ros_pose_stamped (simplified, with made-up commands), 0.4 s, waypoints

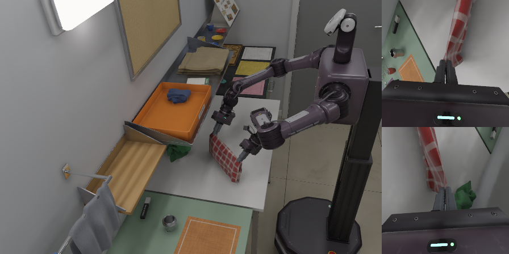R 643 17 146, 35 50 -79, 67 46 58, 2. L 469 210 144, 53 29 -79, -53 -61 -58, 2. Base. Camera 257 1483 1324, 27 -76 -59, -96 -28 -8
right_pose: {position: {x: 0.6432, y: 0.0171, z: 0.1460}, orientation: {x: 0.411, y: 0.853, z: 0.317, w: 0.053}}
right_gripper: {position: 0.0023}
left_pose: {position: {x: 0.4693, y: 0.2098, z: 0.1442}, orientation: {x: -0.875, y: 0.363, z: -0.201, w: 0.250}}
left_gripper: {position: 0.0021}
base: {forward: 0.0000, left: 0.0000, turn_left: 0.000}

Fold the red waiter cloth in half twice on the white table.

right_pose: {position: {x: 0.6109, y: -0.0123, z: 0.1133}, orientation: {x: 0.408, y: 0.847, z: 0.335, w: 0.058}}
right_gripper: {position: 0.0002}
left_pose: {position: {x: 0.4385, y: 0.1807, z: 0.1117}, orientation: {x: -0.871, y: 0.357, z: -0.206, w: 0.267}}
left_gripper: {position: 0.0007}
